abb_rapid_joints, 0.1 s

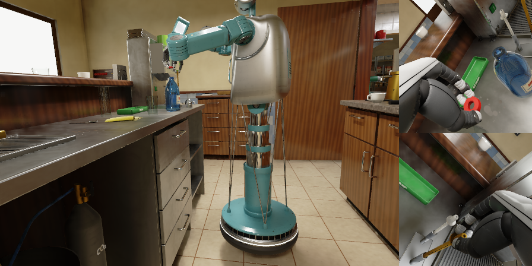R joints 98 28 -86 91 64 -71 52, 576 -81 1163, 3 1 -100, 97 25 3, 6, tips 15 36 124, 21 57 125, 4 56 125. L joints 68 44 -43 124 56 -102 49, 459 187 1168, 0 0 -100, -98 18 0, 22, tips 15 -25 124, 21 -62 126, 4 -62 125. Torso joints 396. Base. Camera -274 1358 1026, 43 -89 -18, -90 -43 -4
T_ROB_R: MoveAbsJ [98.5,28.0,-85.6,90.6,64.5,-71.2,52.0], vmax, fine, tool0;
T_ROB_R: g_MoveTo 5.5;
T_ROB_R: Set_thumb [15.2,35.7,124.3];
T_ROB_R: Set_index [21.3,56.9,125.2];
T_ROB_R: Set_middle [3.8,55.6,125.4];
T_ROB_L: MoveAbsJ [67.7,43.7,-43.5,124.2,56.1,-101.6,49.1], vmax, fine, tool0;
T_ROB_L: g_MoveTo 21.5;
T_ROB_L: Set_thumb [15.2,-25.3,124.4];
T_ROB_L: Set_index [21.4,-62.0,125.9];
T_ROB_L: Set_middle [4.4,-61.7,125.5];
Set_torso [395.7];
Set_base [0.0,0.0,0.0];

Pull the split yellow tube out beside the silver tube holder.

T_ROB_R: MoveAbsJ [96.4,28.0,-88.0,91.5,61.8,-68.5,54.3], vmax, fine, tool0;
T_ROB_R: g_MoveTo 2.4;
T_ROB_R: Set_thumb [15.1,37.3,123.5];
T_ROB_R: Set_index [21.1,55.7,124.5];
T_ROB_R: Set_middle [3.9,54.4,125.0];
T_ROB_L: MoveAbsJ [67.7,43.7,-43.5,124.3,56.1,-101.6,49.1], vmax, fine, tool0;
T_ROB_L: g_MoveTo 6.3;
T_ROB_L: Set_thumb [16.8,-39.9,120.6];
T_ROB_L: Set_index [20.5,-49.3,121.8];
T_ROB_L: Set_middle [4.5,-60.2,125.0];
Set_base [-0.2,0.1,0.0];
